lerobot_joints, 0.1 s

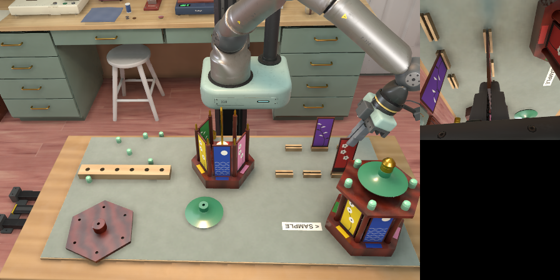R joints -28 42 26 84 -33 81 -27, 460 324 151, 0 -42 -91, 100 1 0, 3. Torso joints 519. Camera 1188 8 820, -74 -6 -67, -5 100 -4
{"j1.pos": -28.2, "j2.pos": 41.8, "j3.pos": 25.8, "j4.pos": 84.0, "j5.pos": -33.0, "j6.pos": 80.6, "j7.pos": -27.1, "grip.pos": 3, "t1.pos": 518.7}

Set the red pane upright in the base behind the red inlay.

{"j1.pos": -27.3, "j2.pos": 37.9, "j3.pos": 26.5, "j4.pos": 85.8, "j5.pos": -31.8, "j6.pos": 82.1, "j7.pos": -27.9, "grip.pos": 0, "t1.pos": 518.8}
